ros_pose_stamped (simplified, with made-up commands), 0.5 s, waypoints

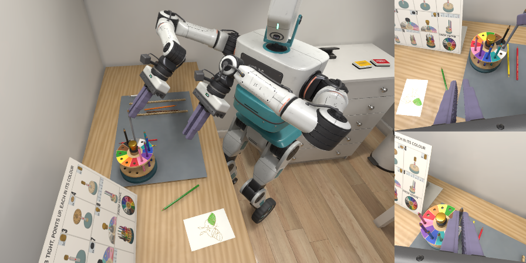R 612 -169 1099, 68 -11 -72, -16 -99 0, 7. L 506 27 1086, 55 -10 -83, -17 -99 0, 13. Base. Camera 824 457 1640, -45 -54 -71, -78 62 2
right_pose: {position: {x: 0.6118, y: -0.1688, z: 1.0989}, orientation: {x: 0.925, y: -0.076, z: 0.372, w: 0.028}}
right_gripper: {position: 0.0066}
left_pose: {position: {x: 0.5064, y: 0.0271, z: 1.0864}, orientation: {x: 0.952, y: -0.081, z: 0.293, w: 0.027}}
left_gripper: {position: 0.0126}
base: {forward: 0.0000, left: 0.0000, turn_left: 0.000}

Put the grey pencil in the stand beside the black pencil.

right_pose: {position: {x: 0.6117, y: -0.1678, z: 1.0597}, orientation: {x: 0.925, y: -0.076, z: 0.372, w: 0.028}}
right_gripper: {position: 0.0000}
left_pose: {position: {x: 0.5064, y: 0.0270, z: 1.0863}, orientation: {x: 0.953, y: -0.080, z: 0.293, w: 0.027}}
